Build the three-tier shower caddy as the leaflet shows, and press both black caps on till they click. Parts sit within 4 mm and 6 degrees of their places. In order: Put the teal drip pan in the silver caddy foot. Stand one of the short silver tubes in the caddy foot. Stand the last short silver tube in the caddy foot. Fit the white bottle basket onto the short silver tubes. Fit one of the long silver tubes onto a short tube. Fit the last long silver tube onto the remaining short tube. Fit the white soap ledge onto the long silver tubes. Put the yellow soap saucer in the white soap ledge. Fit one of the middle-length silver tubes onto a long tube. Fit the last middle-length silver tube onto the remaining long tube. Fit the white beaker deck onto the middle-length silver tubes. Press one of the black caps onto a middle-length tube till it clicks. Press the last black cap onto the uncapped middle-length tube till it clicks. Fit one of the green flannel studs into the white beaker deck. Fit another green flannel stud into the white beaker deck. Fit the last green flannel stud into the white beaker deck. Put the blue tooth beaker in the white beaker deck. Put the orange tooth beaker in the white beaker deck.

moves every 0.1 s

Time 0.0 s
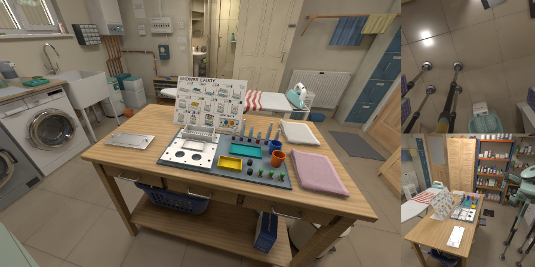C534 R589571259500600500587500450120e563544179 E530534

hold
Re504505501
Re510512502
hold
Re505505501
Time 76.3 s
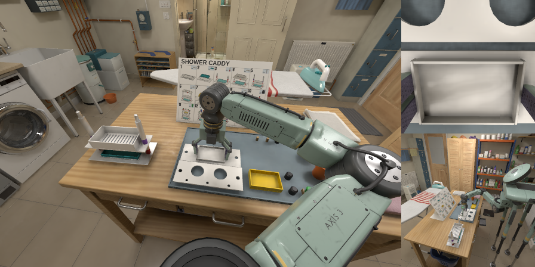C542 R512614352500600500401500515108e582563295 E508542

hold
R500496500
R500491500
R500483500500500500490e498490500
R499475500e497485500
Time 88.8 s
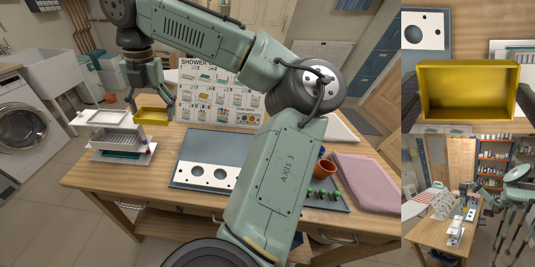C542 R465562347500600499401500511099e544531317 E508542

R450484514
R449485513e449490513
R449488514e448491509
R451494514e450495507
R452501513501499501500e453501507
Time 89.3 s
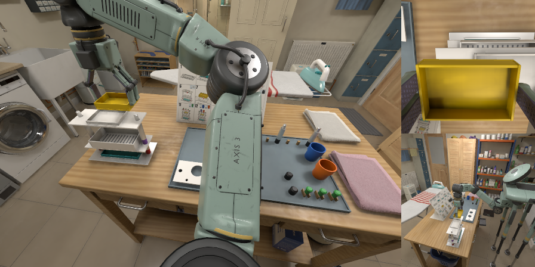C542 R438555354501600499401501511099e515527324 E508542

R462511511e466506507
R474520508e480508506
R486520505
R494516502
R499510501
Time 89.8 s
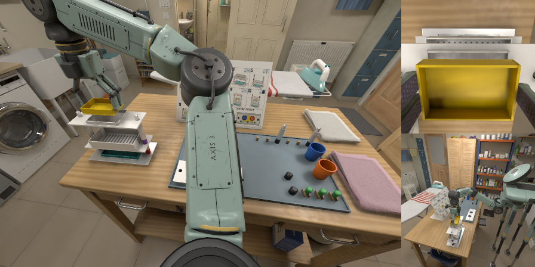C542 R425563357500600500400500510099e504531327 E508542

R501505501
R501502500
hold
R500500500
hold
hold
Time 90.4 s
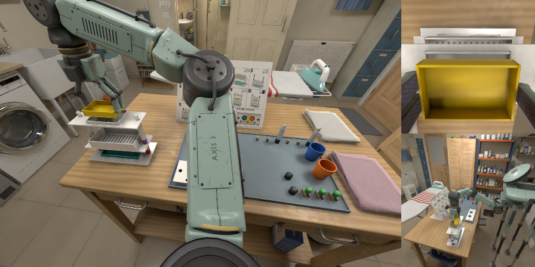C542 R425564358500600500400500510099e505531327 E508542

R500503500
R500506500
R500508500
R500507500
R500506500
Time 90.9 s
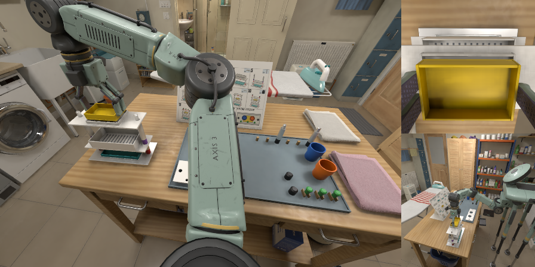C542 R425567358500600500400500510099e506533328 E508542

R500505500
R500503500
R500502500
hold
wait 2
R500501499
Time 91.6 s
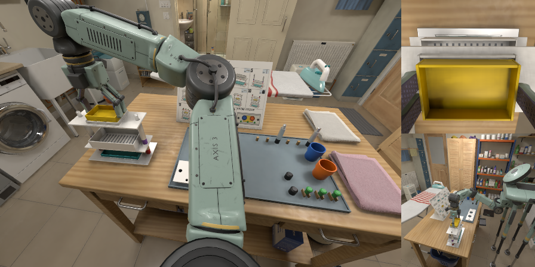C542 R425569358500600500400500510099e506534329 E508542

R501503499
R501504500
R500503500500500500511
R500502500
R500502500
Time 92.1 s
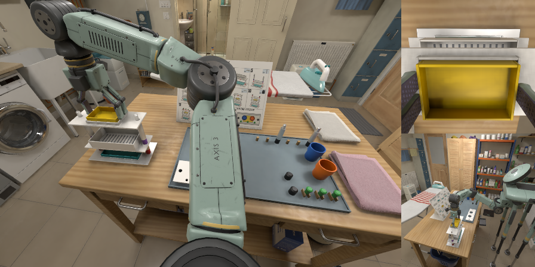C542 R425570357500600500400500510103e507534329 E508542

R500501500
hold
hold
R500495500
R501491500e499493497
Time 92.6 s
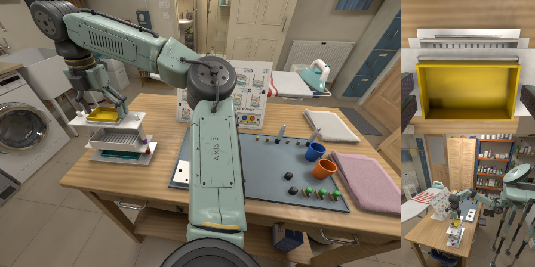C542 R425570358500600500400500510110e507534329 E508542

R507486500e504491495
R517483501500501500500e511492495
R532485503500502500500e525494494
R544492504500503500500e538496494
R551498504500503500500e544500493
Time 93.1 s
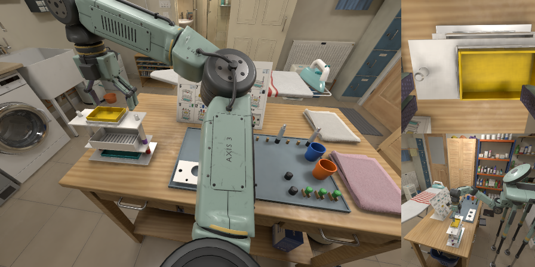C542 R437563359500600500401500512110e517531326 E508542

R554501504499503500491e546502491
R554504505499503499500e545505489
R554505505500503499484e543506487
R553506504500503500500e541507485
R555507504499503500490e541508483
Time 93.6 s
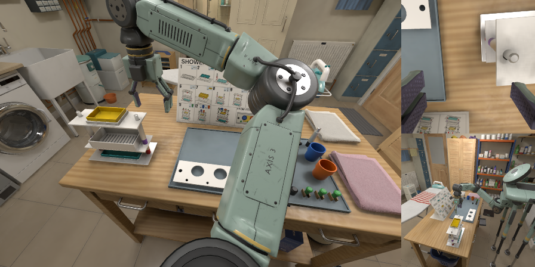C542 R467565361500600501402499518093e542533319 E508542

R553506504499503499500e537509483
R554507505500503499488e535510482
R555507505500503499500e534510480
R554506504499503500488e530510480
R555506504499503500500e529510479
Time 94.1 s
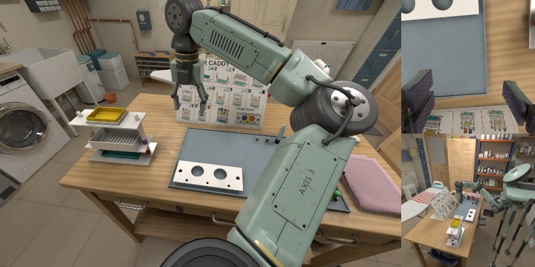C542 R496569363499600500403499523075e561539309 E508542

R554507505500503499488e526510479
R552507504500503499500e523510480
R554507504500503499488e522510479
R554506504500503500500e519501475
R554506505500503500488e515495474
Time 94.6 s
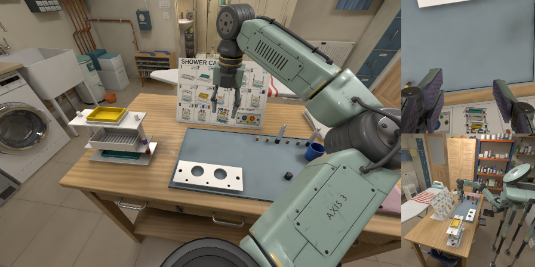C542 R525572366499600500404499529055e574543297 E508542

R553506504500503499500e513499478
R554507504500503499500e512505484
R553507505500503499500e511507486
R553507505500503499490e509507488
R553507504500503500500e508507490
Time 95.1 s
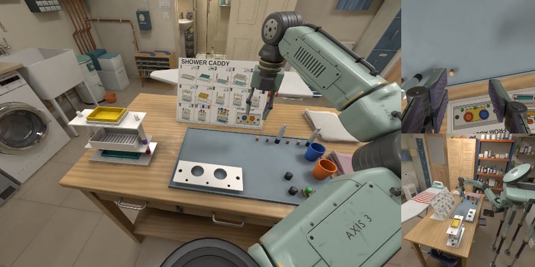C542 R555576368500600500406500534044e581546287 E508542

R552508504500503500500e507508491
R550510504500503499500e505507494
R545511504501503499500e504506496
R535510503501502499500
R527510502500501499500
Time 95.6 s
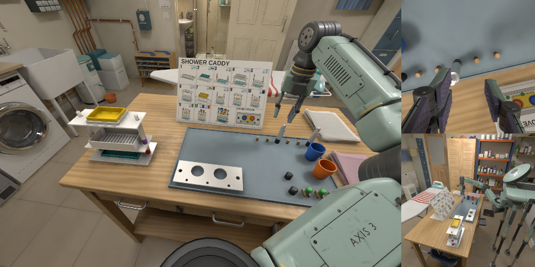C542 R580581370499600500408499539038e583549285 E508542

R516509502500501499500
R507507502
R503504501
R501502500
hold
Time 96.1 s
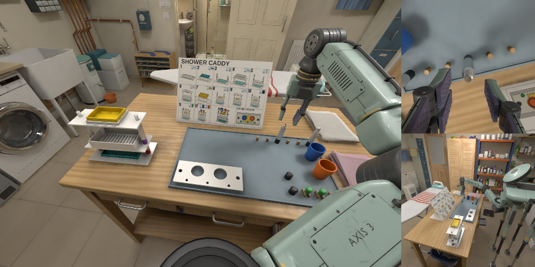C542 R585584371500600500408500540038e584551285 E508542

hold
hold
R499503500
R499508499
R499515499
R499521500e504508497
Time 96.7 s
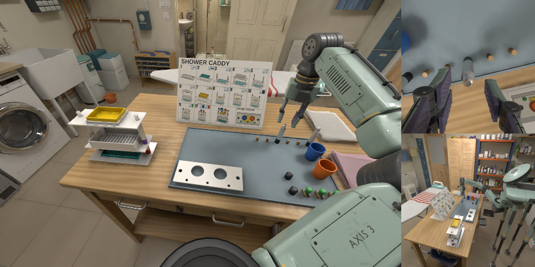C542 R584588370500600500408500540038e585553284 E508542

R500527500e505511495
R500530500e506516494
R500530500e505515497
R500526500
R500521500
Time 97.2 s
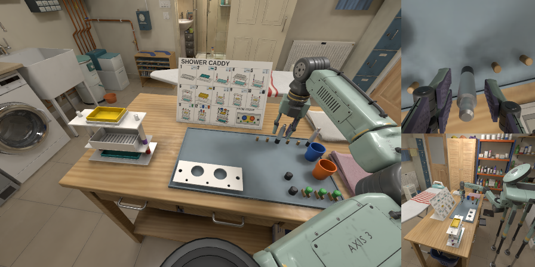C542 R584603370500600500408500540038e587560282 E508542

R500517500
R500511500
R500506500
hold
hold
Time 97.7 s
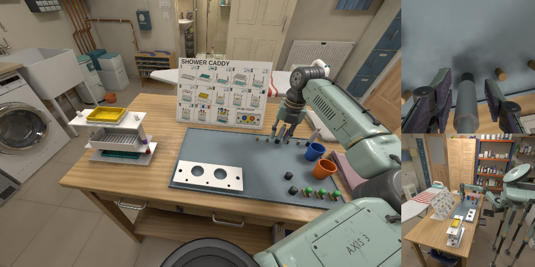C542 R584608370500600500408500540038e588564282 E508542

R500500500500500500474
hold
R500501500
hold
hold
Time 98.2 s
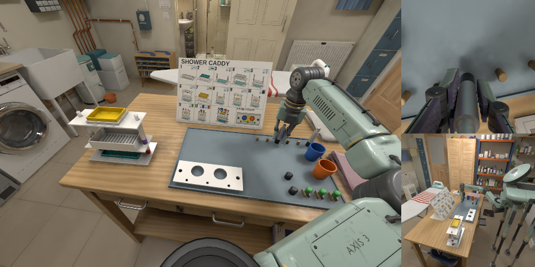C542 R584608370500600500408500540018e588564282 E508542

hold
hold
hold
R500500500500500500490
hold
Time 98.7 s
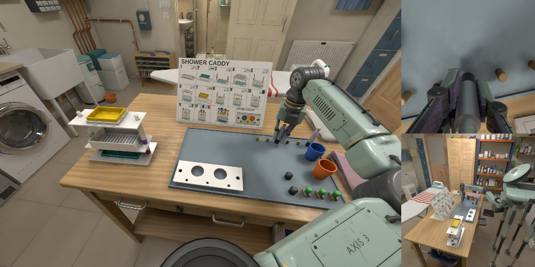C542 R584608370500600500408500540017e588564282 E508542

hold
hold
hold
R500496500
R500490500
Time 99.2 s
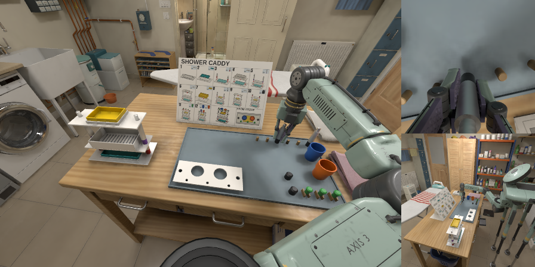C542 R584607370500600500408500540017e588564282 E508542

R500480500e497487501
R498472500
R489464499
R478461498
R465463498e491471504
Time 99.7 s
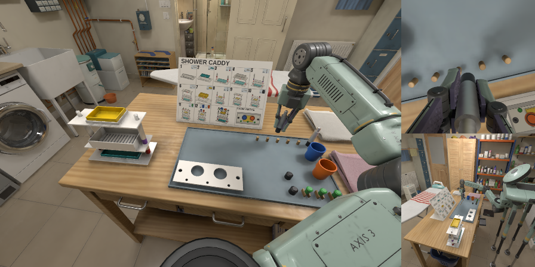C542 R578590370500600500408500540017e586555283 E508542

R455469498e489466502
R451476498e490475504
R449481497500499501500e491485507
R447484497e490488510
R446486497e488488513
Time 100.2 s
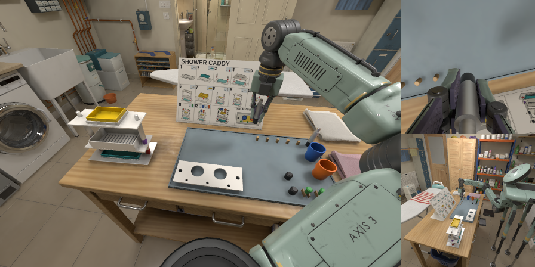C542 R551579368501600500408501539017e580543286 E508542

R446487497e487488515
R446488498e487494519
R447489498e486496520
R445489497e482492521
R445488497e479489521
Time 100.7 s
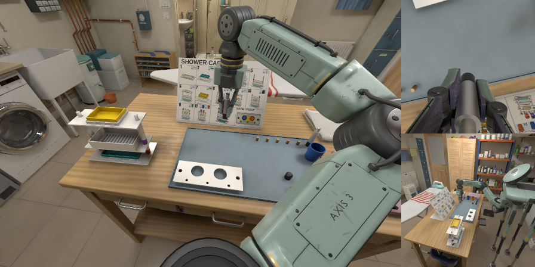C542 R521572367501600500408501539017e572538295 E508542

R446488497500499501500e477488521
R446488497e475487520
R446488497e473487520
R446488497500499500500
R446489497
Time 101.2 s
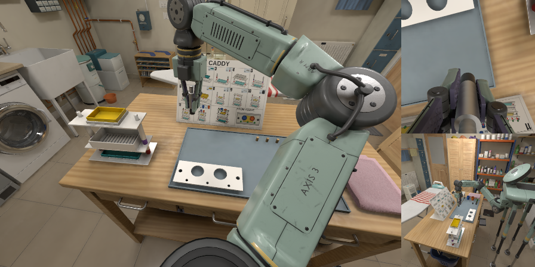C542 R492566365501600500407501537017e558532307 E508542

R446489498
R445488497e464500525
R447488497e462503526
R447489498e460499521
R447489497e457493515
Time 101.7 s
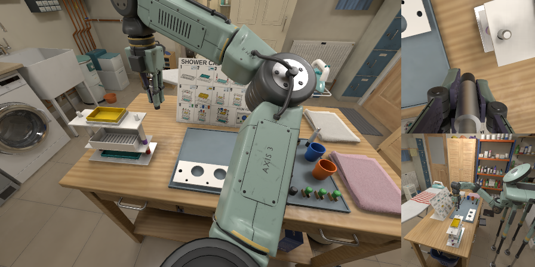C542 R463560364501600499407501537017e537531320 E508542

R446489496e455492511
R446488497501499501500e453493509
R446489498e451494507
R447489497e449495505
R446489497e447496501
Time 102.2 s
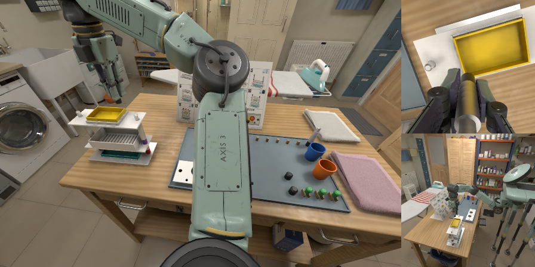C542 R433553362500600499407501537017e510527324 E508542

R447491497e445498499
R446492497500499500500e441500494
R448496498e443503491
R452499498e447506488
R463505499
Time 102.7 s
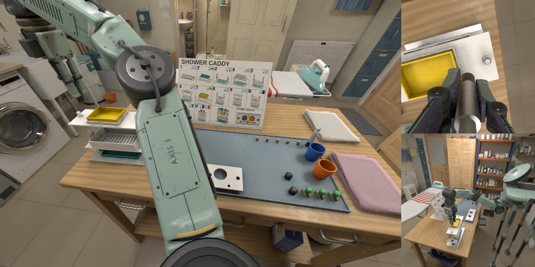C542 R406551360501600499407501536017e479528321 E508542

R472509499
R484509500
R493507501501500501500
R498505501
R500503501
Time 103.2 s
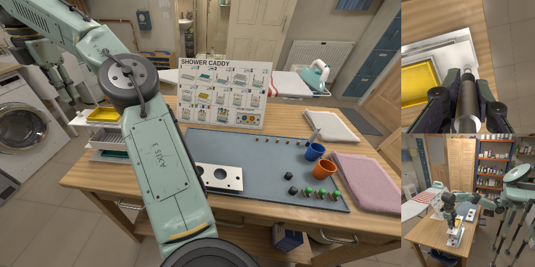C542 R400555360500600500407500536017e471531319 E508542

hold
hold
hold
R500504499
R500507499
R500510500
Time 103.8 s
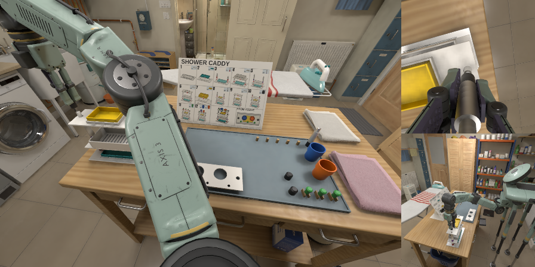C542 R400557360500600500407500536017e473531320 E508542

R501511500
R501510500
R500508500
R500507500
R500507500
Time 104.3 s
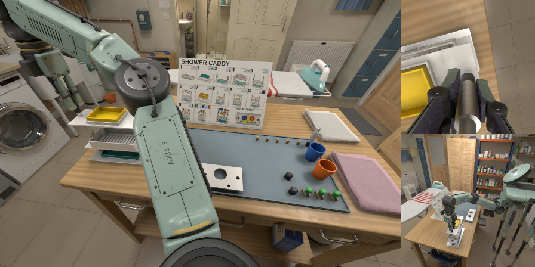C542 R400562360500600500407500536017e475534323 E508542

R500508500e504500501
R500510500
R500509500
R500507500500500500512
R500504500
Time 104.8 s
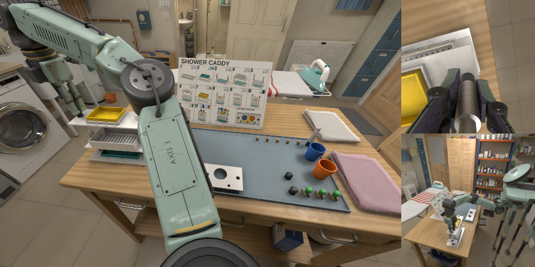C542 R400566360500600500407500536020e477534324 E508542

hold
hold
hold
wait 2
R501499503
R503498508
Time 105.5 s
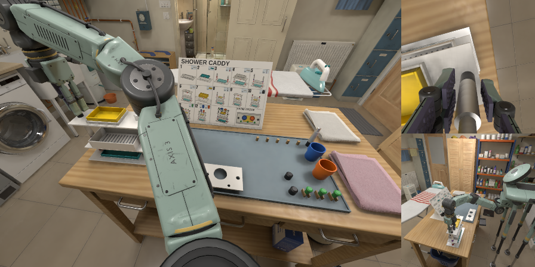C542 R400566361500600500407500536029e477535324 E508542

R507496516
R509493521
R511485520
R514479514
R528483508501501500500e522488502
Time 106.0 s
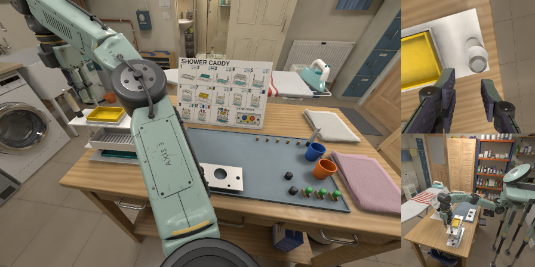C542 R406559370500600500407500536029e474534323 E508542

R544493502501502500500e552488511
R554500500500502500500e564491511
R554502498499502500500e562494506
R554504498499502500500e558496502
R554505498499502500500e556498498
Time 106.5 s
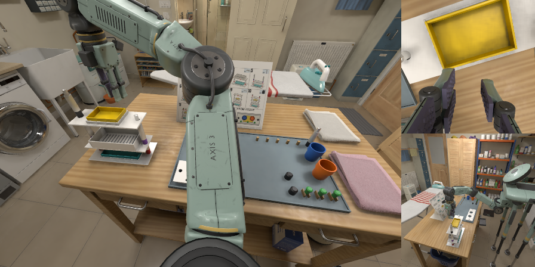C542 R435559370499600501408499539029e505529326 E508542

R554506498499503499500e553500495
R553506498499503499500e549501493
R553506499499502500500e548502490
R554506499499502500500e546503488
R554506498499502499500e544504486
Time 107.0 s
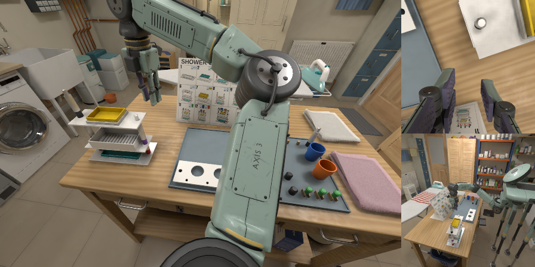C542 R463563369500600500410499544029e532530322 E508542

R553506498499502499500e542505484
R553506499499502500500e539506483
R553506499500502500500e538508481
R553506499500502499500e535508480
R553505499499503499500e532508480
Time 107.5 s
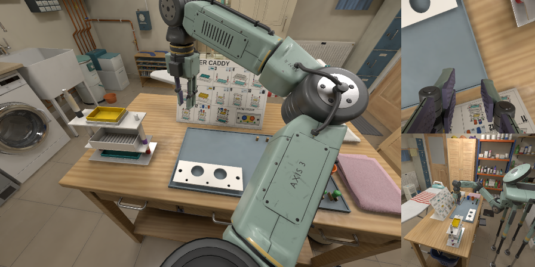C542 R492566368500600500412500547029e554534312 E508542

R552505499e530508479
R553506499500502500500e529508478
R554506498500502500500e527509478
R553506499500503499500e524509479
R552506499e521509480
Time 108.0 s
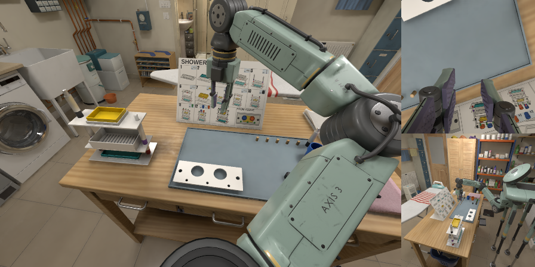C542 R521569368500600500414500551029e569539300 E508542

R552506499499502500500e519509480
R553505499500502500500e517508480
R553506499500502499500e516508481
R552505499500503499500e513507483
R553506499e512507484
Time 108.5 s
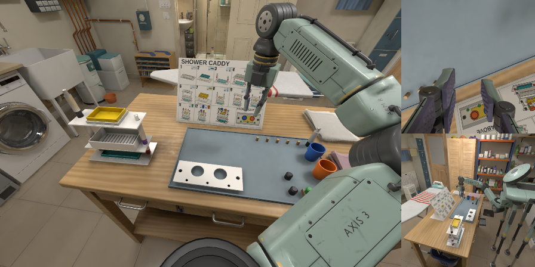C542 R550572367500600500416500555029e579543289 E508542

R552506499500502500500e510507486
R552506499500502499500e508504487
R552506499500502499500e504495486
R553506499500503499508e503493487
R552505498e503499493
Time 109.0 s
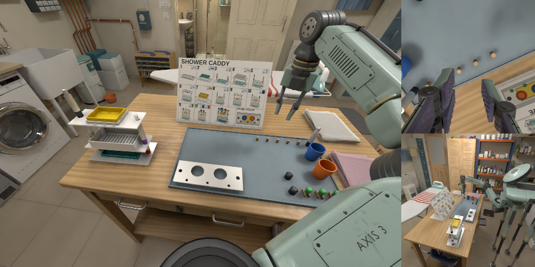C542 R579575367500600500418500558033e582544282 E508542

R552506499500502499500e503505497
R552508499500502500500e502506501
R551508500501502500500e500504503
R548509500501502499500
R543510500500502499500
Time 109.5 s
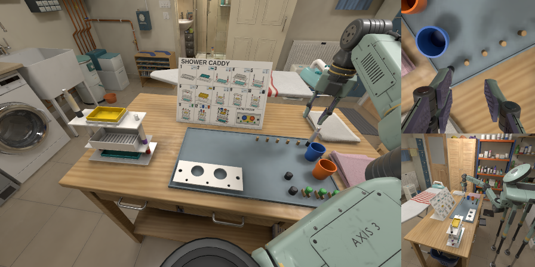C542 R606579366499600500421499561037e583547283 E508542

R533510500500502499500
R524510500
R515508501
R507506501
hold
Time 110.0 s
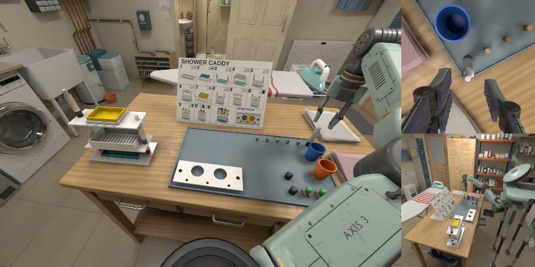C542 R616584366500600500421500562037e582550287 E508542

R500502500
R500501500
hold
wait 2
R499503500
R499508500
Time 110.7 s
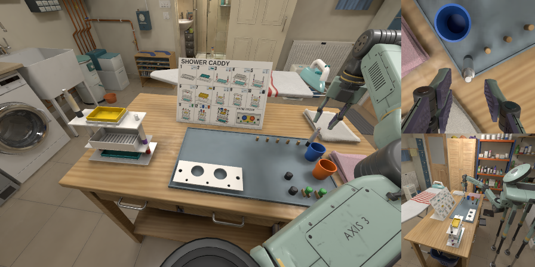C542 R616584366500600500421500562037e583550286 E508542

R499515500
R499521500e506508494
R500528500e507511493
R500531499e507513491
R500530499
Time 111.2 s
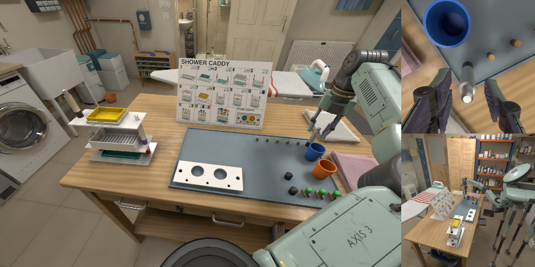C542 R615597366500600500421500562037e586556283 E508542

R500526500
R500521500
R500517500
R500511500
R500506500
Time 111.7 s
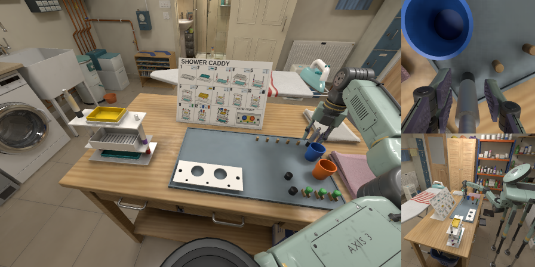C542 R615608366500600500421500562037e588562281 E508542

hold
hold
R500500501500501500475
hold
R500501500
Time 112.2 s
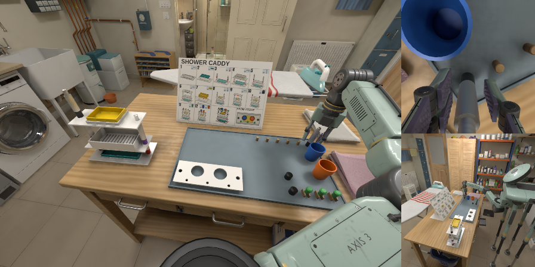C542 R615608366500600500422500563034e588562281 E508542

hold
hold
hold
hold
hold
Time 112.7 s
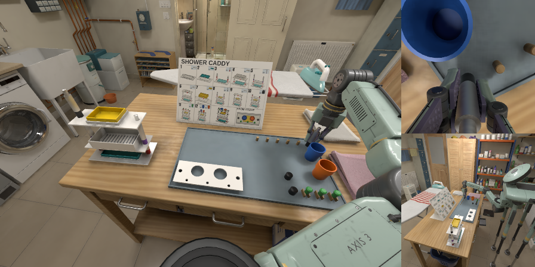C542 R615608366500600500422500563018e588562281 E508542

R500500500500500500490
hold
hold
hold
hold
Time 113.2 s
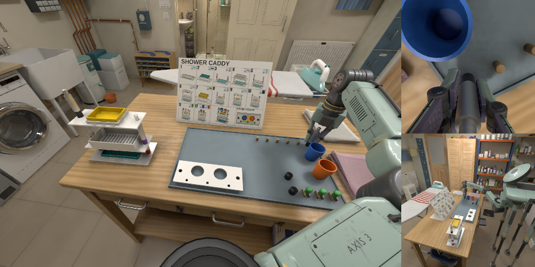C542 R615608366500600500422500563017e588562281 E508542

R500496500
R500491500
R499482500
R497474500
R488470499e496482499
